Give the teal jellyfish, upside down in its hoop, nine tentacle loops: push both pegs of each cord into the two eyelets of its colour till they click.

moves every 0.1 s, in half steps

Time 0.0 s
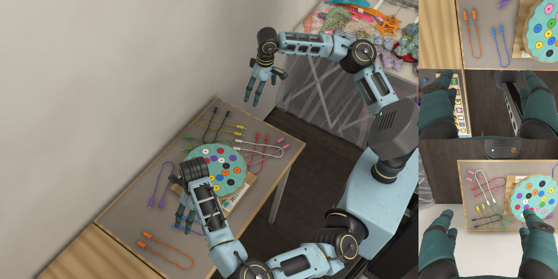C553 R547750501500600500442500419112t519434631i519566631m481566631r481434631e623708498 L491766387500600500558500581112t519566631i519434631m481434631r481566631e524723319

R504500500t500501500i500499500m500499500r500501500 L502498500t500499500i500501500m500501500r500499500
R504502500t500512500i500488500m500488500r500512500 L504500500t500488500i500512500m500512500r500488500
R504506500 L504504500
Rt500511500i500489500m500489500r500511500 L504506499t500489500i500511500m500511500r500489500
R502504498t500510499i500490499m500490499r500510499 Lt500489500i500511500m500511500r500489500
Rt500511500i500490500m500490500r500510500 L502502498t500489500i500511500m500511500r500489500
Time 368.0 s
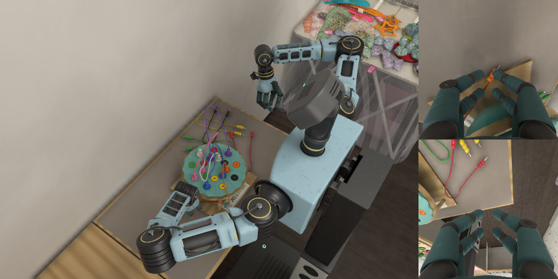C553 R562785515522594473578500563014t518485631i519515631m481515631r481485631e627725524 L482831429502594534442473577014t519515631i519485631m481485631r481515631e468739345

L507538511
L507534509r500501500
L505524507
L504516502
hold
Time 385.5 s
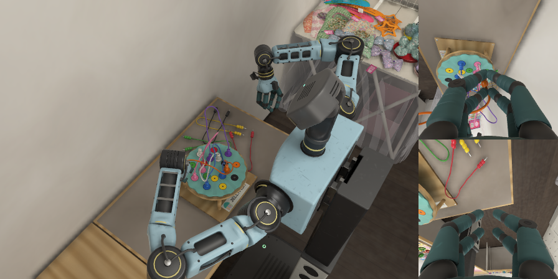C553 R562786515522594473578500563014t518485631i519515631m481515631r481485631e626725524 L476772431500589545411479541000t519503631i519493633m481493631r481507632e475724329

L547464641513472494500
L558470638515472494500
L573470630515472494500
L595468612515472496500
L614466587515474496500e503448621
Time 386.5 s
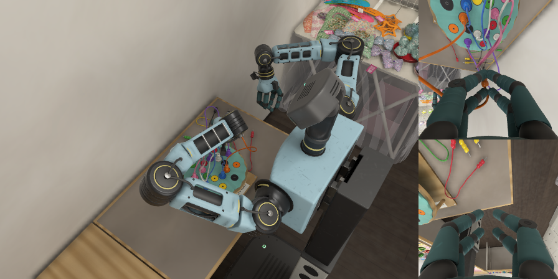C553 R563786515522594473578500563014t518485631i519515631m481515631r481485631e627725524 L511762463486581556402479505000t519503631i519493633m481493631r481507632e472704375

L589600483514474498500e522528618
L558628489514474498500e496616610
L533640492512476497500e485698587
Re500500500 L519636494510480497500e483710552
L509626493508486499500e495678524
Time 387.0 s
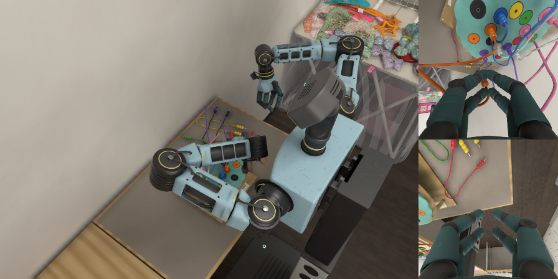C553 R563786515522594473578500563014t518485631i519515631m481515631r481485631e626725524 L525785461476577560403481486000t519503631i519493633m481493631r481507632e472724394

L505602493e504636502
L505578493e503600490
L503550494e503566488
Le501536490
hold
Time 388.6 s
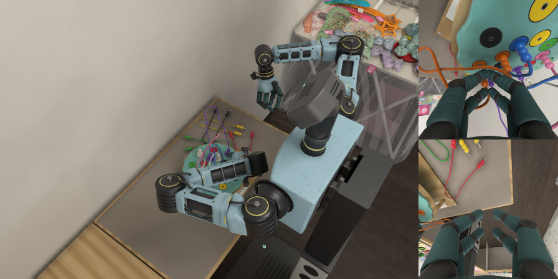C553 R563786515522594473578500563014t518485631i519515631m481515631r481485631e626725524 L526803461474575560403481482000t519503631i519493633m481493631r481507632e473750393

hold
hold
hold
L505500493491500493500t500480489i500532480m500529482r500469480
L508498487484500486500t500484491i500527484m500524486r500473484
L510496483476500479500t500486493i500524487m500520489r500477487
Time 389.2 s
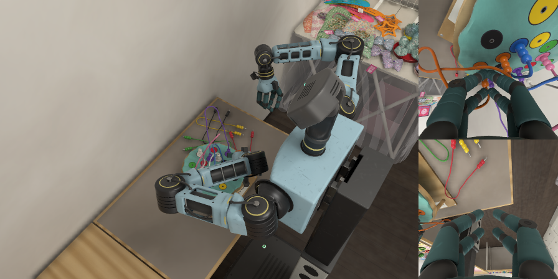C553 R563786515522594473578500563014t518485631i519515631m481515631r481485631e626725524 L526803460476578558403483483000t519503631i519493633m481493631r481507633e473750392

L510496481473498476500t500488494i500521489m500518491r500480489
L512494481471498476500t500489495i500519491m500516493r500482491
L512496481471496476500t500490495i500517492m500514494r500483492
L510498487471496476500i500516492m500513494r500484492
L507502491473496476500t500491496i500516493m500512495r500485493e500492502
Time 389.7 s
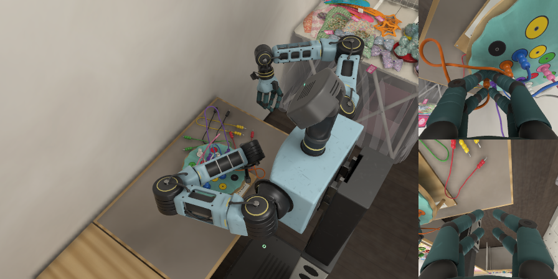C553 R563786515522594473578500563014t518485631i519515631m481515631r481485631e627725524 L528802457487590542402494483000t519504632i519493633m481493631r481507633e472749391

L505502495478496483500i500515493e500494504
L502502496m500511495r500486493
Lt500492496i500514494m500510496r500487494
L500502496498500498500
L500502496
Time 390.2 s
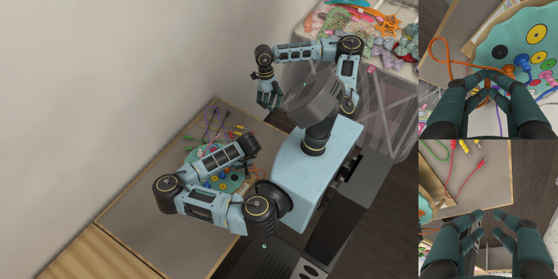C553 R563786515522594473578500563014t518485631i519515631m481515631r481485631e627725524 L529802457493594534402500482000t519504632i519493633m481493631r481507633e472748391

hold
L500504496t500490496i500516493m500512495r500485493
L501510494t500489495i500517492m500514494r500484492
L501518492i500518491m500515493r500482491
L501528490t500492496i500514494m500510496r500487494
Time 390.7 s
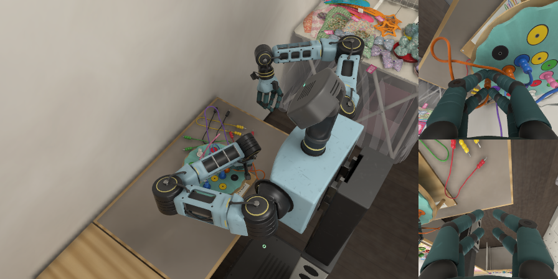C553 R563786515522594473578500563014t518485631i519515631m481515631r481485631e627725524 L529802457494594535402500482000t518504632i519493633m481493631r481507632e472749390

L501536490
L499538490
hold
L499522492t500491496i500515493m500512496r500486494
L499510494t500490495i500517492m500513495r500485494
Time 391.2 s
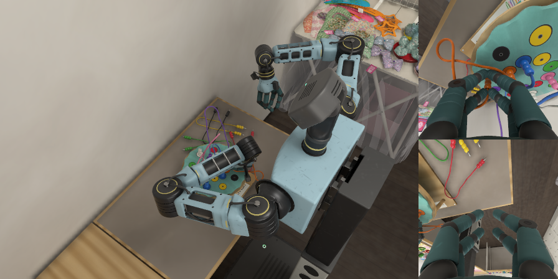C553 R563786515522594473578500563014t518485631i519515631m481515631r481485631e626725524 L529803457493593537402500482000t518504632i519493633m481493630r481507631e472750389

L499508494t500489495i500518491m500515495r500484493
Lt500488494i500519490m500516493r500482492
Li500520490m500517493r500481492
Lt500487494i500521489m500518492r500480491
Lt500486493i500523488m500520491r500479490
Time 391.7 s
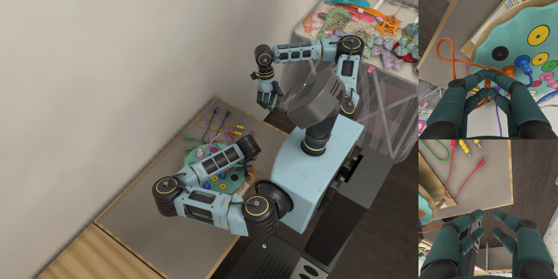C553 R563786515522594473578500563014t518485631i519515631m481515631r481485631e626725524 L529803457494593536402500482000t518504632i519493633m481492631r481506632e472750390

Lt500485492i500524487m500521490r500478488
L501510494494500499500i500525486m500522489r500477488
L500508496482500498500t500484491i500526485m500523488r500476486
L500508498472500495500t500483491i500527484m500524487r500475486
L500520496472500495500t500482490i500528483m500525486r500473484
L501534492t500487493i500522488m500520491r500479489
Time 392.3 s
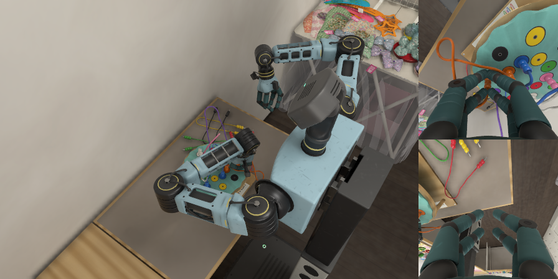C553 R563785515522594473578500563014t518485631i519515631m481515631r481485631e626725524 L529803457495596526402500482000t518503632i519493633m481493631r481506631e473749392

L499540490t500491496i500516492m500513495r500486494
Lt500493497i500513494m500511497r500489496
L499524492
L498500498500500500500m500511497
L498500500
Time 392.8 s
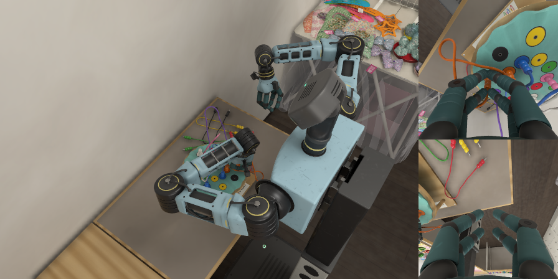C553 R563786515522594473578500563014t518485631i519515631m481515631r481485631e626725524 L529803457496596526402501482000t518504632i519493633m481492631r481506631e473749392

hold
Lt500492496i500514494r500488495
hold
hold
hold
L500500496
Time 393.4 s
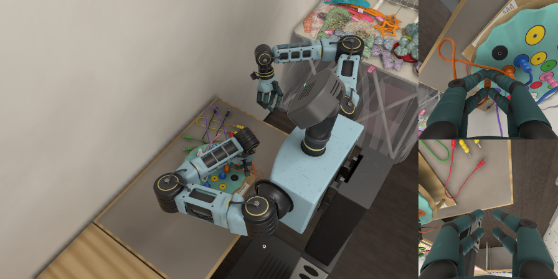C553 R563785515522594473578500563014t518485631i519515631m481515631r481485631e626725524 L529802457496596527402501482000t518504632i519493633m481492631r481506632e473749392

L500494496t500497497i500509495m500506497r500493496
L500492498t500505499i500499497m500499499r500502498
Lt500510499i500493498m500493499r500508499
L500494498t500510500i500492499m500493500r500508499
Lm500493500r500507500
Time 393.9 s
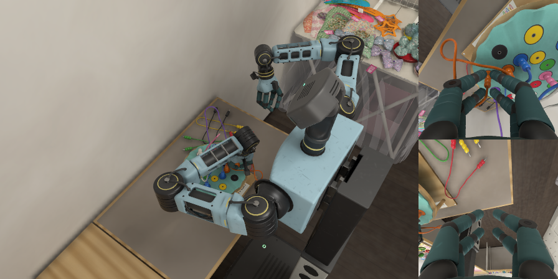C553 R563786515522594473578500563014t518485631i519515631m481515631r481485631e627725524 L529802457496596526402500482004t518510631i519490631m481489631r481510631e473749393

Lm500495500
Lt500502500r500501500
Lt500502500
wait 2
L502500496488500499500
L502500496476500495500
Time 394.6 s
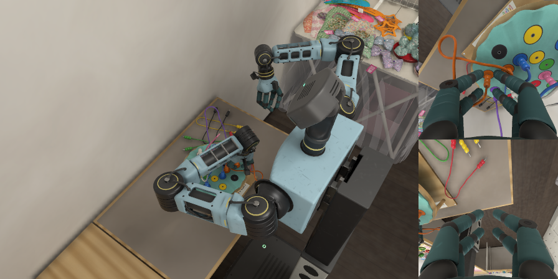C553 R563785515522594473578500563014t518485631i519515631m481515631r481485631e627725524 L529801457496597525402500482015t518516631i519485631m481483631r481515631e473748393

L504500499467500494500
L504500499465500494500m500501500
L504500499474500495500t500499500
Li500502499r500498499
L502500496494500499500t500495498i500509497m500507497r500492497
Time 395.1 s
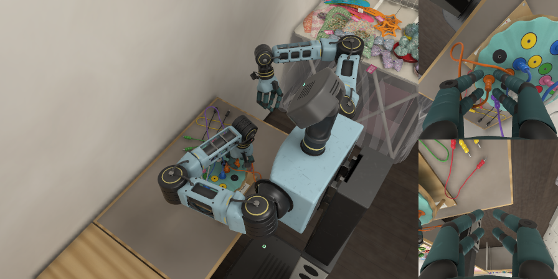C553 R563786515522594473578500563014t518485631i519515631m481515631r481485631e627725524 L529802457499600506402500482014t518516631i519485631m481484631r481515631e476748399

Lt500489495i500518492m500516493r500483493
Lt500480490i500530482m500530483r500470483
Lt500473483i500537470m500538471r500462470
L500498498t500475484i500534471m500537470r500463469
hold
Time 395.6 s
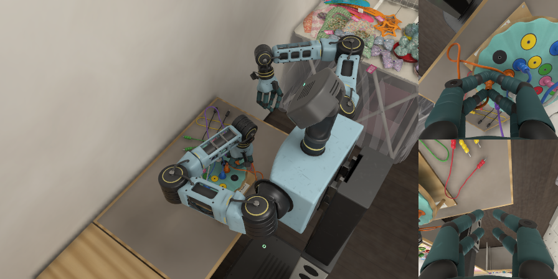C553 R563786515522594473578500563014t518485631i519515631m481515631r481485631e627725524 L529802457499600505402500482000t518507627i519498626m481493628r481506628e476748399

Lm500537469
hold
L499504496
L497510494
L497522492i500532472m500537470
L499534490t500479488i500529478m500533476r500467475
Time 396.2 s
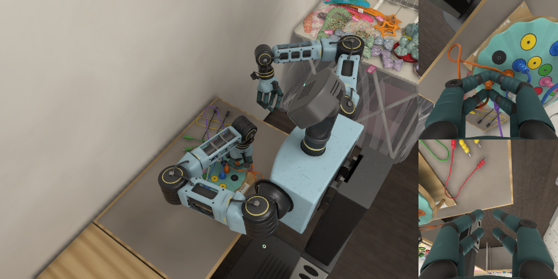C553 R563785515522594473578500563014t518485631i519515631m481515631r481485631e627725524 L529803456499600506402500482000t518507627i519498626m481493628r481506628e476748399

L499536492t500482491i500525483m500529481r500471480
Lt500486493i500520487m500524485r500476485
L500514496t500489495i500516491m500520490r500480489
L500500498t500492497i500511494m500514494r500485493
L500496498t500496499i500505498m500508498r500491497
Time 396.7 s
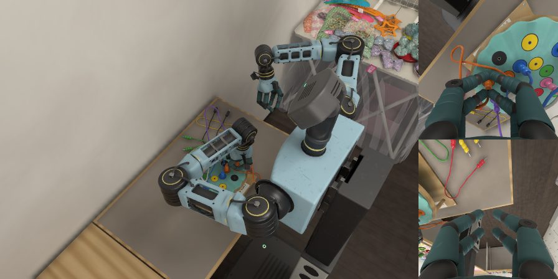C553 R563786515522594473578500563014t518485631i519515631m481515631r481485631e626725524 L529803456499600507402500482000t518508628i519497627m481493628r481507628e476749398

Lt500499500i500501500m500504500r500496499
L500498496t500497499i500503499m500505498r500494498
Lt500496499i500505498m500507498r500492497
Lt500495498i500507497m500508497r500490496
Lt500494498i500508496m500510496r500489496
L500500496t500494497i500509496r500488495
L500498496t500497499i500504498m500506497r500493497
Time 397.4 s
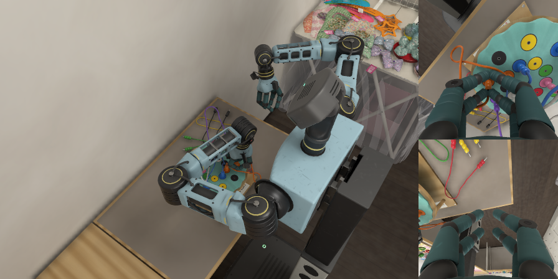C553 R563786515522594473578500563014t518485631i519515631m481515631r481485631e627725524 L529803456499600505402500482000t518508629i519496628m481492629r481507629e476749398

L500494496t500503501i500495501m500499500r500501500
L500490496t500507502i500489503m500493502r500507502
L500488496m500492502r500508502
L500488498i500492502m500492502r500508502
Lm500494502r500504501
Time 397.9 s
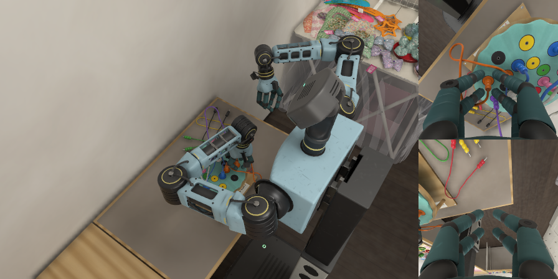C553 R563785515522594473578500563014t518485631i519515631m481515631r481485631e627725524 L529801456499600505402500482012t518514631i519486631m481485631r481515631e476748398

Lm500495501
Lm500497501
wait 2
L504488486
L505472476m500501500
L507452463
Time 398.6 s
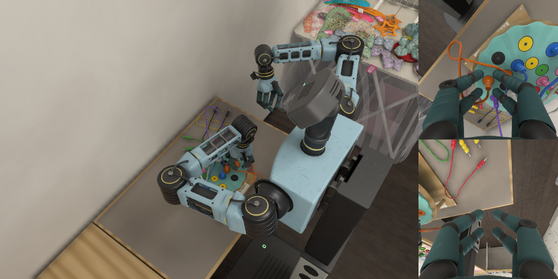C553 R563786515522594473578500563014t518485631i519515631m481515631r481485631e627725524 L529800455499600505402500482014t518515631i519485631m481483632r481515631e475747398

L508438451
L511426441
L512418433m500501499
L512416433
L510424439e486454482
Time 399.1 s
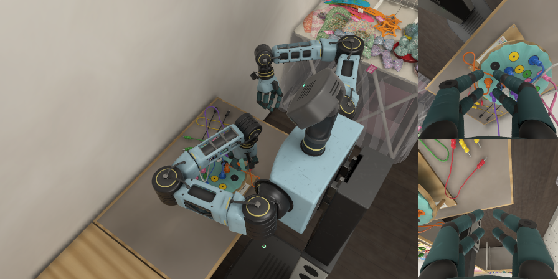C553 R563786515522594473578500563014t518485631i519515631m481515631r481485631e627725524 L531788446499600506402500482014t518515631i519485631m481484631r481515631e472742394

L507446457e488456486
hold
hold
L501494494
hold
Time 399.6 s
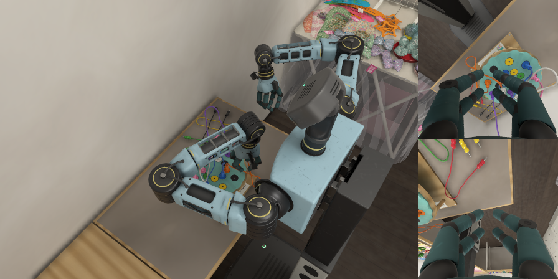C553 R563786515522594473578500563014t518485631i519515631m481515631r481485631e626725524 L532779439499600505402500482014t518515631i519485631m481485631r481515631e471736393

hold
hold
hold
hold
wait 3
R490478497505502505500 L475502477t500508500i500492500m500492500r500508500
